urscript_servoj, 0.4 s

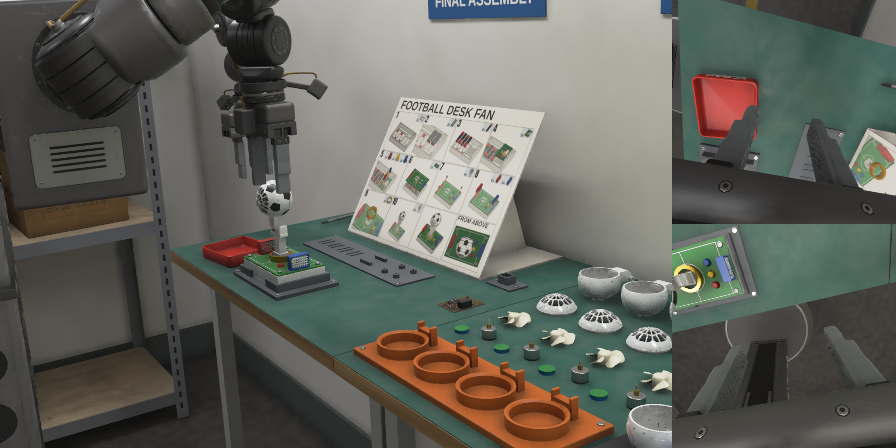R joints 123 14 -107 144 -60 12 30, 322 -122 211, 0 -1 -100, 14 -99 1, 74. L joints 112 43 -117 131 -71 5 94, 411 280 152, 0 0 -100, 99 14 0, 46. Torso joints 725. Base. Camera -32 -1339 469, 34 91 -25, 93 -37 -6
servoj([2.1384, 0.2401, -1.8736, 2.5086, -1.0399, 0.2124, 0.5228]) # right
rq_move(84) # right
servoj([1.9563, 0.7469, -2.0335, 2.2919, -1.2390, 0.0853, 1.6390]) # left
rq_move(148) # left
set_torso([0.725])
set_base([0.000, 0.000, 0.0000])

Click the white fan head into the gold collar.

halt
